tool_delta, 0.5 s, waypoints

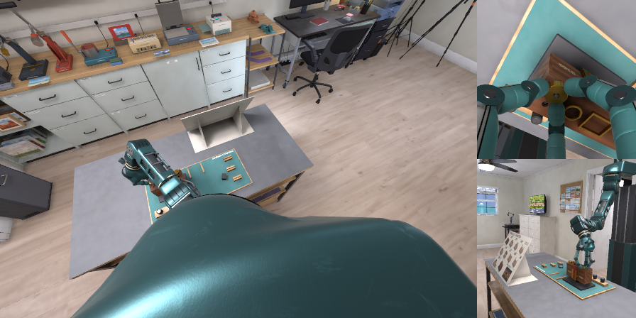R -424 720 288, 1 100 0, 87 -1 50, 20, tips 0 -18 152, 16 9 152, -16 9 152. Base. Camera 858, 0 87 50, 100 0 0

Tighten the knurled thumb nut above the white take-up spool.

R500500500501500602486t500501500i499499500m501499500 B500500500
